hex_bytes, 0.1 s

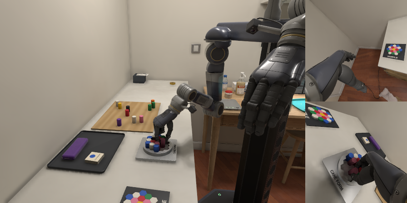R 41 473 795, -2 100 0, -94 -2 -34, 8, tips 15 31 124, 15 63 125, 7 45 62, -10 42 56, -22 42 51. L 214 169 373, 0 100 0, 79 0 62, 96, tips 15 12 123, 21 -106 124, 4 -106 125, -13 -107 122, -28 -104 102. Base. Camera 522, 0 34 94, 100 1 0

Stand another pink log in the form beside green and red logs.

800800800800800800FFF7FA7BF80D7F98468138008008008007F4800800800800800800800800800800000800800800800800800800800800800800800800800800800800800
